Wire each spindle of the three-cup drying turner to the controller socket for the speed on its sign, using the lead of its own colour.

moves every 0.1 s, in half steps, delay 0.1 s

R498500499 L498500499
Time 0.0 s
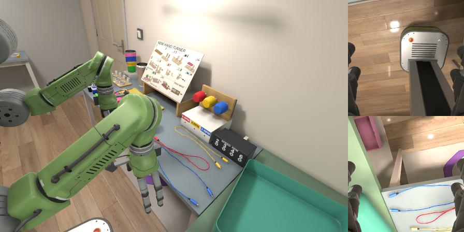C535 R481613323500600500448500585126t518426647i518574647m482574647r482426647e426578277 L436613394500600500552500415126t518574647i518426647m482426647r482574647e372578361

B503501502
B512505506
B523509511
B534513517
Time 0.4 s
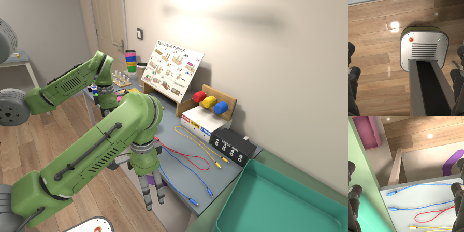C535 R482613325500600501447500584126t518426647i518574647m482574647r482426647e427578279 L436612396501600501553500415126t518574647i518426647m482426647r482574647e373578362

B543517521
B550521524
R502500507 B554522526
B555522528
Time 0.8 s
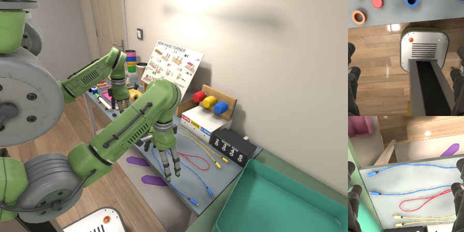C535 R495613350500600500441500581126t518426647i518574647m482574647r482426647e441578297 L443613417500600500559500419126t518574647i518426647m482426647r482574647e381578377

B553522527
B549520525
B543517522
B535514517
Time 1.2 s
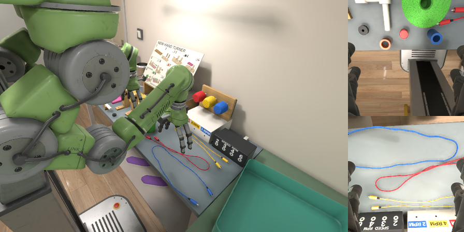C535 R505613379500600500435500576126t518426647i518574647m482574647r482426647e456578322 L449613442500600500565500424126t518574647i518426647m482426647r482574647e390578397

B525510512
B513505507
hold
hold
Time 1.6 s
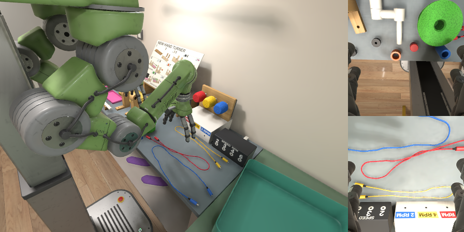C535 R509613391500600499432500574126t518426647i518574647m482574647r482426647e463578335 L451613452500600499567500426126t518574647i518426647m482426647r482574647e393578406

L499496493
hold
hold
hold
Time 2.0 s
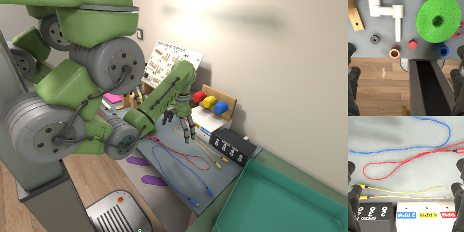C535 R508613389500600500432500574126t518426647i518574647m482574647r482426647e463578335 L450613450500600500567500426126t518574647i518426647m482426647r482574647e394578406

hold
hold
hold
hold
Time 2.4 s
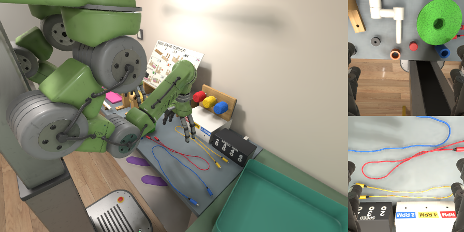C535 R509613390500600500432500574126t518426647i518574647m482574647r482426647e463578335 L450613451500600500567500426126t518574647i518426647m482426647r482574647e394578407

hold
hold
hold
hold
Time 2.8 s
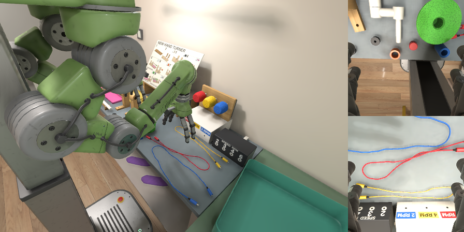C535 R509613390500600500432500574126t518426647i518574647m482574647r482426647e463578335 L450613451500600500567500426126t518574647i518426647m482426647r482574647e394578407

hold
hold
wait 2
R504502499500506500500t500503500i500498500m500498500r500502500 L504500507500498500500
R511506497500514500500t500505500i500495500m500495500r500505500 L508500514
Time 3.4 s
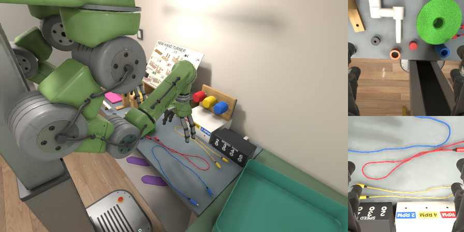C535 R509613390500600500433500574126t518426647i518574647m482574647r482426647e463578335 L450613451500600500567500426126t518574647i518426647m482426647r482574647e394578407

R520512497500520500500 L510500519500496500500
R524514496500524500500t500504500i500496500m500496500r500504500 L510500519
R527514496500528500500t500503500i500496500m500496500r500504500 L508498520501496499500
R528514495501528499500t500505500i500496500m500496500r500504500 L508498520501496499500
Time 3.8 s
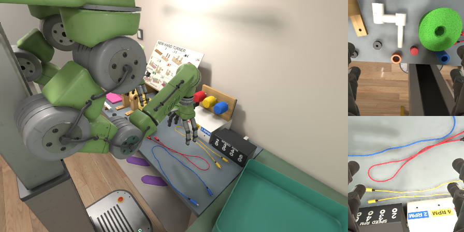C535 R513616389499600500446500584119t518433647i518567647m482567647r482433647e464580336 L453613455500600500569500428126t518574647i518426647m482426647r482574647e397578409

R528514495501528499500t500508500i500496500m500496500r500504500 L508500520500496500500
R527516496500530500500t500505500i500494500m500494500r500506500 L507498521500496500500
R527516496499530499500t500507500i500496500m500496500r500504500e513508510 L507498524500496500500
R527514496499528499500t500502500i500495500m500495500r500505500e511502509 L508498526500496500500
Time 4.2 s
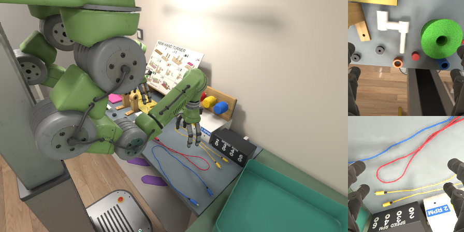C535 R520619389499600500466500594105t518440647i518561647m482561647r482439647e467584339 L455613460500600500572500430126t518574647i518426647m482426647r482574647e400578412

R528516495500528500500t500506500e511502509 L507498527501494499500
R528516495501528499500t500507500i500494500m500494500r500506500e513504507 L505498526501494499500
R528514495501530499500i500496500m500496500r500504500e513506507 L504500527501494501500
R528514495501530499500t500506500i500494500m500494500r500506500e514504509 L504498530501494501500
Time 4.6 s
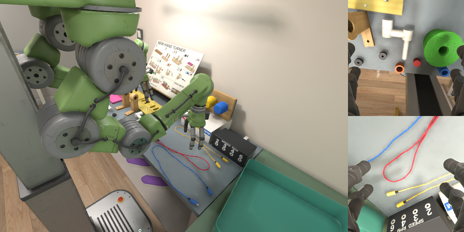C535 R526623388500600500487500599092t518448647i518556647m482556647r482444647e470585341 L456613466500600500574500433126t518574647i518426647m482426647r482574647e404578416

R530516496499528499500e515504510 L502498528501494499500
R528516498499528499500t500505500i500494500m500494500r500506500e515504510 L502498528501494499500
R530516496501528499500t500504500 L500498528500494500500
R528516495501528499500t500506496i500494500m500494500r500506500 L497498528500492500500
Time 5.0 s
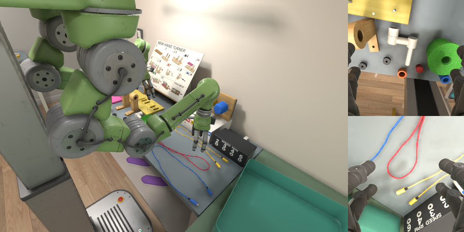C535 R533627387500600500509500600080t518454647i518550647m482550647r482450647e473586343 L457613473500600500577500437126t518574647i518426647m482426647r482574647e408578420

R528516495500530500500 L495498527501492499500
R528516495500530500500t500500499i500494496m500494496r500506496 L495500527501494499500
R530518496501528499500t500503495 L494500525500494500500
R528520498501528499500t500506492i500495493m500495493r500505493 L493498524500494500500
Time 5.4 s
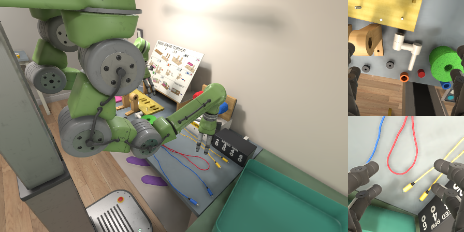C535 R540631386499600500531500595069t518458644i518543645m482543645r482457645e478589345 L457613479500600500581500441126t518574647i518426647m482426647r482574647e410578424

R527520496499528499500t500505493i500495493m500495493r500505493 L490498521501494501500
R527520496499530499500t500503495i500495493m500495493r500505493 L488498520501494501500
R527520496501530499500i500495493m500495493r500505493 L490498518500494500500
R527522496501528499500t500503496i500496493m500496493r500504493 L488500517501494499500
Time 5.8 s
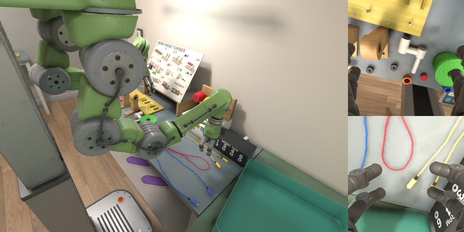C535 R546636386500600500551500586055t518465635i518536636m482536636r482464636e482592347 L455613484500600500583500445126t518574647i518426647m482426647r482574647e411577427

R526524495500528500500t500506496i500496495m500496495r500504495 L488500514501494499500
R524526496500528500500t500503497i500496498m500496498r500504498 L488498514500494500500
R521528496501530499500t500506498i500495499m500495499r500505499 L489498511500494500500
R520528497500530497500t500507500i500495500m500495500r500505500 L489498511
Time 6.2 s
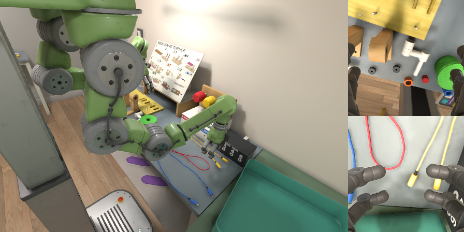C535 R552641386499600500568501573045t518469631i518530631m482530631r482470631e486595349 L453613488500600500586500449126t518574647i518426647m482426647r482574647e411577428

R520528497499528499500t500507500i500495500m500495500r500505500 L489500508500496500500
R518528499500528500500t500506500i500495500m500495500r500505500 L489500508
R517528497501526499500t500502500i500495500m500495500r500505500 L489498508500496500500
R514526497501524499500t500501500i500495500m500495500r500505500 L489498505
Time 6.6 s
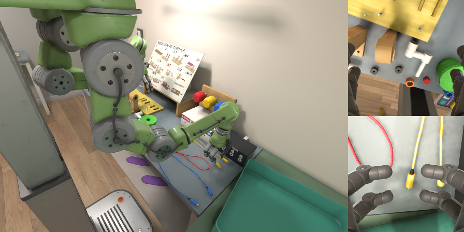C535 R557648385499600500583501556031t518478631i518524631m482524631r482476631e489598350 L450613490500600500587500451126t518574647i518426647m482426647r482574647e411577429

R510518499501518499500t500501500i500495500m500495500r500505500e507498502 L490498504501496501500
R506512497500512500500t500502500 L490498504
R503506497499508499500t500503500 L491498503500498500500
Rt500501499i500497499m500497499r500503499
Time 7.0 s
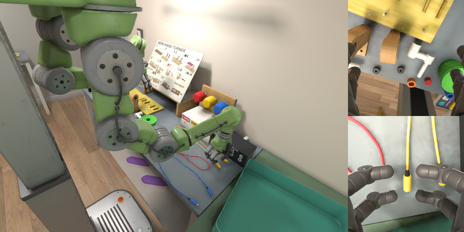C535 R559652385499600500589501546024t518479631i518519631m482519631r482481631e491598350 L449613491500600500588500453126t518574647i518426647m482426647r482574647e411577430

R499498499501500499500t500505497i500490496m500490496r500510496
Rt500500499i500498499m500498499r500502499
Rt500500501i500503501m500503501r500497501
hold
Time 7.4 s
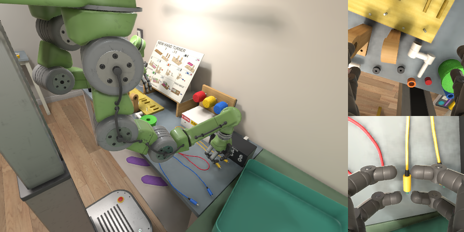C535 R559652385500600500589500545016t518482629i518514629m482514629r482486629e491598350 L448613491500600500588500453126t518574647i518426647m482426647r482574647e410577430

hold
hold
R497498500
L497498497
R499498499
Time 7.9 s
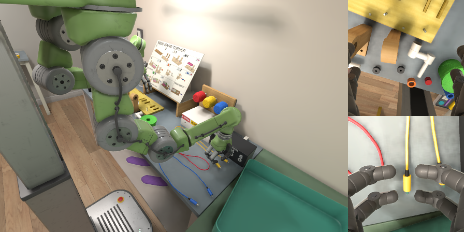C535 R559652385500600500589500545021t518481630i518518630m482518630r482482630e490598350 L448613491500600500588500453126t518574647i518426647m482426647r482574647e410577430

hold
hold
R499510499
R497524500500502500500
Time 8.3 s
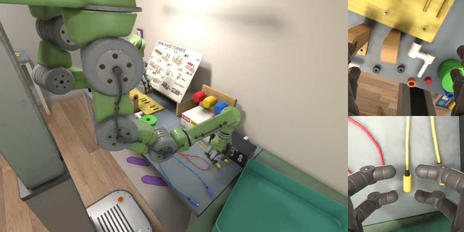C535 R559652385500600500589500545021t518481630i518518630m482518630r482482630e490598350 L448613491500600500588500453126t518574647i518426647m482426647r482574647e410577430

R497530500
R499530499500502500500
R500526500
R499520499
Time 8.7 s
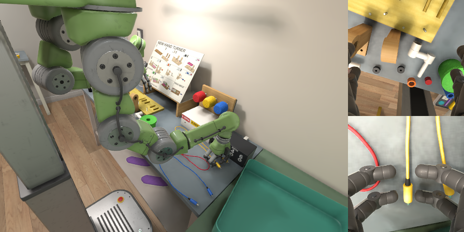C535 R559659385500600500590500544021t518481630i518518630m482518630r482482630e490600350 L448613491500600500588500453126t518574647i518426647m482426647r482574647e410577430

hold
R499502499
Ri500500501
Rm500500501r500500501
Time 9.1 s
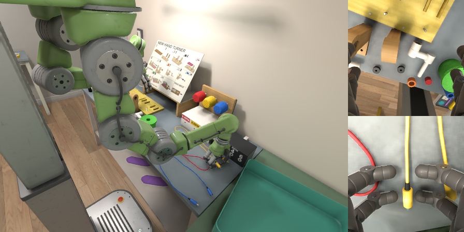C535 R559661385500600500590500544021t518482630i518518630m482518630r482482630e490600350 L448613491500600500588500453126t518574647i518426647m482426647r482574647e410577430

hold
Rt500503501i500498501m500498501r500502501
Rt500505500i500495500m500495500r500505500
hold
Rt500504500i500495500m500495500r500505500
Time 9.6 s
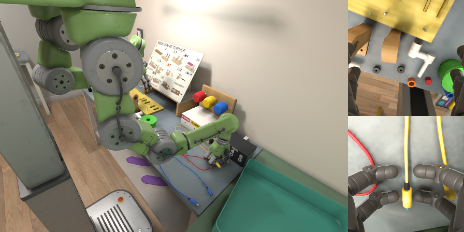C535 R559660385500600500590500544014t518485630i518515630m482515630r482484630e490600350 L448613491500600500588500453126t518574647i518426647m482426647r482574647e410577430

Ri500495500m500495500r500505500
Rt500503500i500495500m500500501
Rt500503500i500495500m500501500r500499500
Rt500504500i500495500
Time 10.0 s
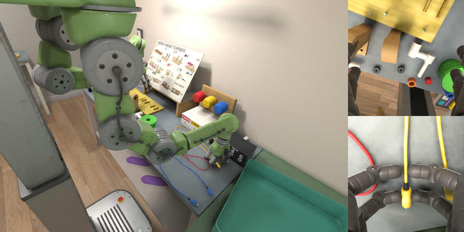C535 R559660385500600500590500544005t518489630i518510630m482513631r482487631e490600350 L448613491500600500588500453126t518574647i518426647m482426647r482574647e410577430

Rt500504500i500495500
Rt500504500i500495500
Rt500504500i500495500
Rt500503498i500494497m500494498r500506498
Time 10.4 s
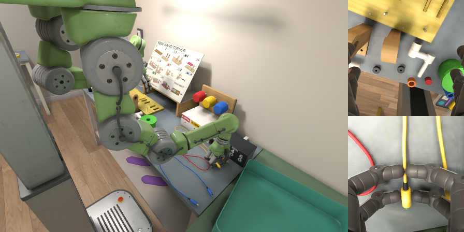C535 R559660385500600500590500544000t518491631i518507631m482514631r482486630e490600350 L448613491500600500588500453126t518574647i518426647m482426647r482574647e410577430

Rt500511491i500482487m500482489r500518489
Rt500518485i500472476m500473480r500527480
R497502497t500520483i500470473m500471476r500529476
R497492497t500519485i500471474m500472478r500528478
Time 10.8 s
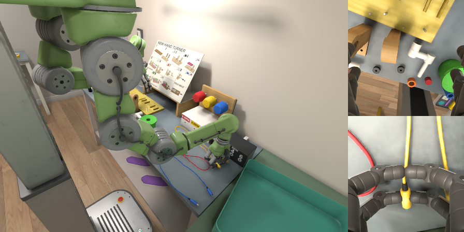C535 R559661385500600500590500544000t518493629i518505629m482510629r482489629e490600350 L448613491500600500588500453126t518574647i518426647m482426647r482574647e410577430

R497482497i500472475
R499472499r500528479
R499468499t500519485i500471474
R500470500
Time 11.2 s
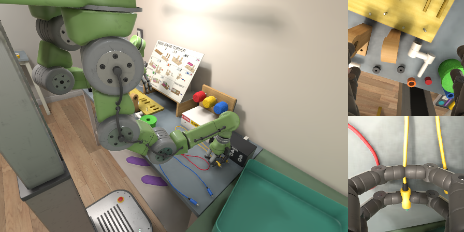C535 R559657385500600500590500544000t518494629i518505630m482510628r482489628e490600350 L448613491500600500588500453126t518574647i518426647m482426647r482574647e410577430

R500476500
R499486499
hold
R499498499
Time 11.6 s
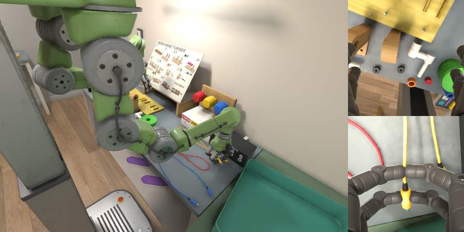C535 R559653385500600500590500544000t518494629i518505630m482510628r482489628e490599350 L448613491500600500588500453126t518574647i518426647m482426647r482574647e410577430

hold
hold
R493490504500492500500
R487480510500480500500
R481474518500472500500
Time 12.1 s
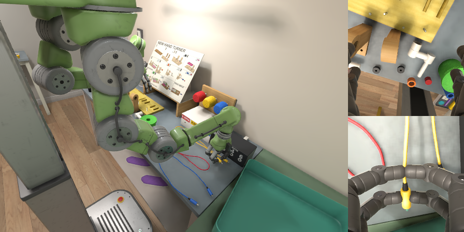C535 R558651386500600500588500548000t518494629i518505630m482510628r482489628e490598350 L448613491500600500588500453126t518574647i518426647m482426647r482574647e410577430

R474472525500466500500
R470478529500464500500
R468484533500462500500
R468490533501462501500
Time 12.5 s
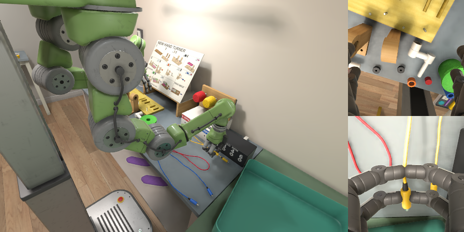C535 R553646392500600500573500568000t518494629i518505630m482510628r482489628e488597351 L448613491500600500588500453126t518574647i518426647m482426647r482574647e410577430

R468492533501462501500
R467494532501462501500
R467496532500464500500
R468496533500464500500
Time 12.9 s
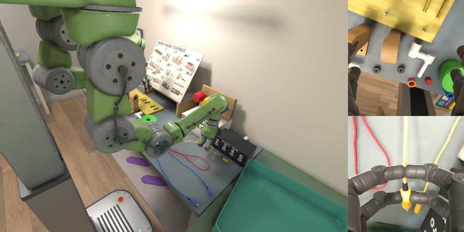C535 R546645399500600500550500586000t518494629i518505630m482510628r482489628e486596353 L448613491500600500588500453126t518574647i518426647m482426647r482574647e410577430

R470496532501462501500
R470498532500462503500
R470498532501462501500
R471498534501464501500
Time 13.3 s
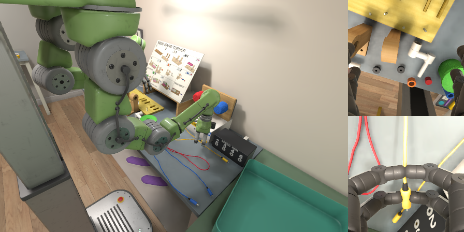C535 R539645407499600500524501597000t518494629i518505630m482510628r482489628e484595355 L448613491500600500588500453126t518574647i518426647m482426647r482574647e410577430

R470500532501464501500
R470500532500462500500
R473500532500462500500
R474500534501462501500
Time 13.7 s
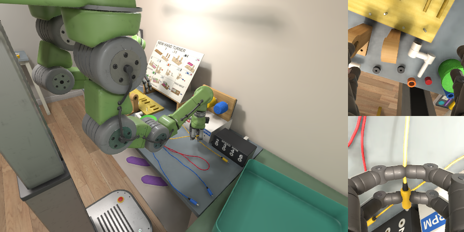C535 R533645414499600499495501600000t518494629i518505630m482510628r482489628e483595357 L448613491500600500588500453126t518574647i518426647m482426647r482574647e410577430

R474500534501464501500
R476502532500464500500
R475502532500462500500
R477504534501462501500
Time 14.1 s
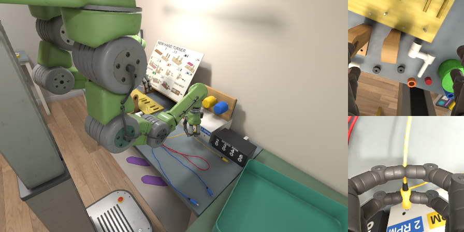C535 R528645422498600499468501595000t518494629i518505630m482510628r482489628e483593361 L448613491500600500588500453126t518574647i518426647m482426647r482574647e410577430

R478508532501462501500
R490516530503464500500
R500524523500468500500
R507528516500476500500
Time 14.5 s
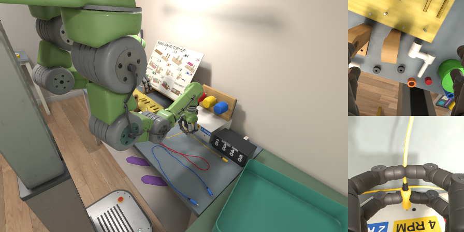C535 R524648429498600499443500582000t518494629i518505630m482510628r482489628e483593365 L448613491500600500588500453126t518574647i518426647m482426647r482574647e410577430

R513528510501486499500
R510518504
hold
hold
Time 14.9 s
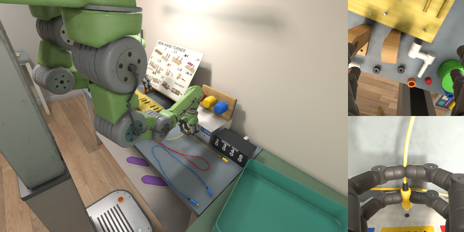C535 R527653431498600498435500576000t518494629i518505630m482510628r482489628e485593367 L448613491500600500588500453126t518574647i518426647m482426647r482574647e410577430

hold
hold
R504498504
R511500509
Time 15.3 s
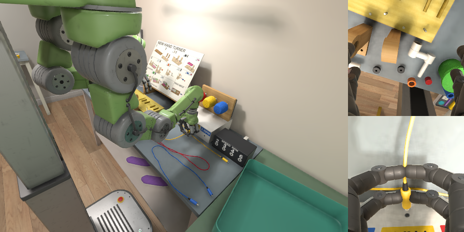C535 R527653431499600499436500577000t518494629i518505630m482510628r482489628e485593367 L448613491500600500588500453126t518574647i518426647m482426647r482574647e410577430

R511500509
R510498507
R510496507500500500500
R511496506
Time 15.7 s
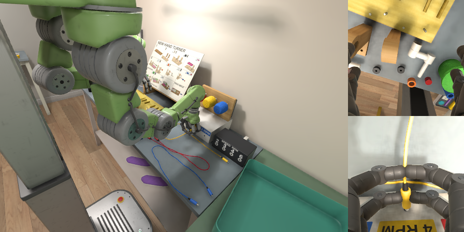C535 R529653433498600499436500577000t518494629i518505630m482510628r482489628e487592370 L448613491500600500588500453126t518574647i518426647m482426647r482574647e410577430

R513494510
R514494512r500529478
R515494513
R515494513
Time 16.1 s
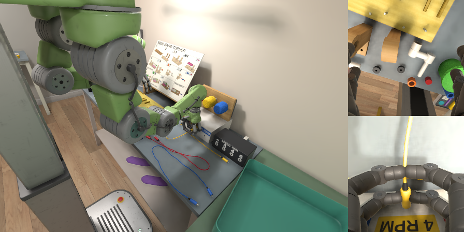C535 R531654435498600498436500577000t518493629i518505630m482510629r482489629e489591372 L448613491500600500588500453126t518574647i518426647m482426647r482574647e410577430

R515492513
hold
R510494507 L503502503500500500500
R504496501
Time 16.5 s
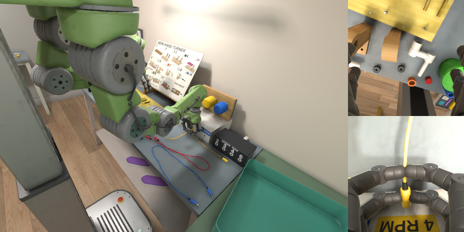C535 R531653435498600498436500577000t518493629i518505630m482510629r482489629e489591373 L448612491500600500588500453126t518574647i518426647m482426647r482574647e410577430

R499498499e496496496
R496498496e496496496
Re499498499
hold
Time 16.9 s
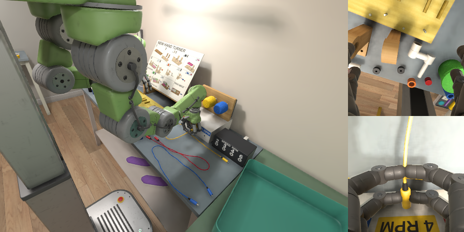C535 R530654435499600499436500577000t518494629i518505630m482510629r482489629e488591371 L448613492500600500588500453126t518574647i518426647m482426647r482574647e410577430

R497498497
hold
R497500497i500471474r500529478
Rt500513490i500479483m500479486r500522486
Rt500499497i500497495m500495496r500506496
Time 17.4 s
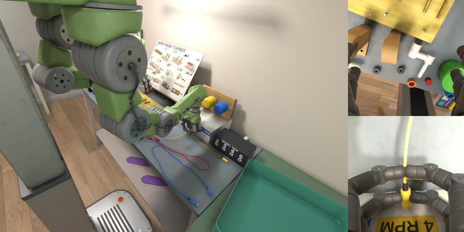C535 R530654435499600499436500577000t518493629i518505630m482510629r482489629e488591371 L448613491500600500588500453126t518574647i518426647m482426647r482574647e410577430

Rt500489500i500512500m500507501r500494501
Rt500488502i500514501m500509502r500493502
Rt500489502i500515502m500509502r500493502
Rt500496501i500506501m500504501
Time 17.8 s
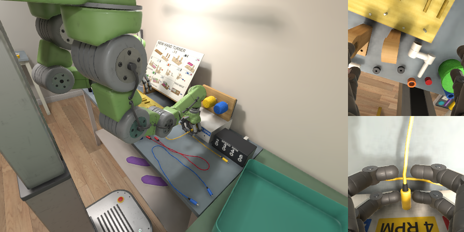C535 R530654434498600499436500577017t518483630i518516630m482517630r482483630e488591371 L448613491500600500588500453126t518574647i518426647m482426647r482574647e410577430

Rt500501500r500499500
R500494497t500502500i500499500m500499500
R497474497t500501500
R492456494500496500500 L500498497
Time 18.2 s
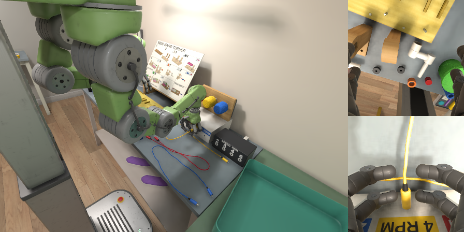C535 R530653434498600499436500577022t518482631i518519631m482519630r482481631e488591371 L448613491500600500588500453126t518574647i518426647m482426647r482574647e410577430

R480456486499482499500
R471466478497470500500
R461478474497466500500
R458486474496464499500
